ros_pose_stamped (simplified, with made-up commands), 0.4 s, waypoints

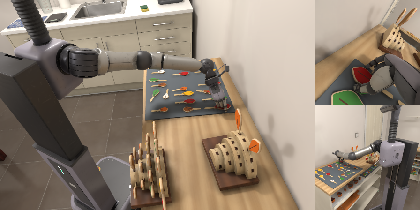R 379 -618 19, 16 -30 -94, -87 -50 1, 33, tips 12 8 105, 12 71 105, 5 36 62, -8 34 55. Base. Camera -377 -756 712, 62 42 -67, 47 -87 -11
pose: {position: {x: 0.3794, y: -0.6180, z: 0.0188}, orientation: {x: 0.853, y: -0.493, z: 0.146, w: 0.089}}
gripper: {position: 0.0334}
thumb: {thumb_x: 0.0125, thumb_y: 0.0077, thumb_z: 0.1046}
index: {index_x: 0.0121, index_y: 0.0712, index_z: 0.1053}
middle: {middle_x: 0.0053, middle_y: 0.0363, middle_z: 0.0619}
ring: {ring_x: -0.0083, ring_y: 0.0340, ring_z: 0.0551}
base: {forward: 0.0000, left: 0.0000, turn_left: 0.000}

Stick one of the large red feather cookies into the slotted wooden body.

pose: {position: {x: 0.3797, y: -0.6177, z: 0.0185}, orientation: {x: 0.853, y: -0.493, z: 0.147, w: 0.089}}
gripper: {position: 0.0260}
thumb: {thumb_x: 0.0126, thumb_y: 0.0127, thumb_z: 0.1046}
index: {index_x: 0.0131, index_y: 0.0662, index_z: 0.1053}
middle: {middle_x: 0.0053, middle_y: 0.0363, middle_z: 0.0612}
ring: {ring_x: -0.0082, ring_y: 0.0339, ring_z: 0.0547}
base: {forward: -0.0002, left: 0.0000, turn_left: 0.000}
